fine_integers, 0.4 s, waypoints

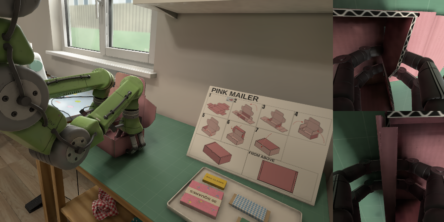R 458 -77 0, 0 0 -100, 0 100 0, 5, tips 19 -9 127, 18 12 128, -18 12 128, -18 -9 127. L 457 135 13, 7 24 -97, -2 97 24, 0, tips 18 -1 138, 18 -14 139, -18 -15 141, -18 1 135. Base. Camera 9 -584 417, 75 57 -33, 63 -77 9
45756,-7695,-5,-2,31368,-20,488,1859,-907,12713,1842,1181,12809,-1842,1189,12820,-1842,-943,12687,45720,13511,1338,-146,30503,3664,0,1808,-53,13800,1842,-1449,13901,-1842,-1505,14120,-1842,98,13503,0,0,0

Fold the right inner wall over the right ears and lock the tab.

45790,-7449,371,-2,31451,-17,628,1861,-1013,12735,1842,1279,12819,-1842,1285,12826,-1842,-944,12702,45260,13633,8,-106,30673,3845,0,1820,-1131,12987,1842,-1123,14046,-1842,-1423,14335,-1842,-722,12968,3,16,6
